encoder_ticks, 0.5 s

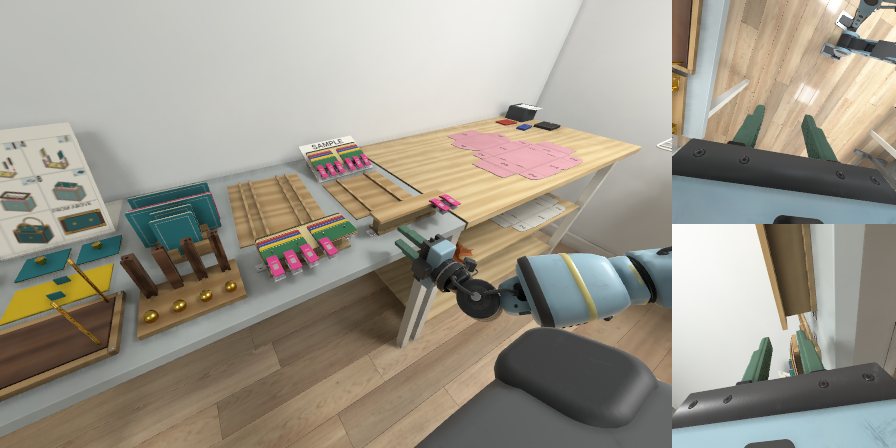R joints 84 83 -96 122 -56 -54 41, 525 -408 65, 100 2 0, 0 0 -100, 34. L joints 126 79 -67 129 -71 110 -26, 355 359 212, 0 -1 -100, -98 -18 0, 52. Torso joints 354. Base. Camera 207 -43 467, 68 -39 -62, -50 -87 0
3006,2995,958,3431,1409,1433,2515,34,3477,2944,1283,3514,1240,3302,1757,52,354,0,0,2048

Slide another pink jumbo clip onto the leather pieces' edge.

2981,3090,992,3261,1178,1564,2835,34,3477,2944,1283,3514,1240,3302,1757,52,354,0,0,2048
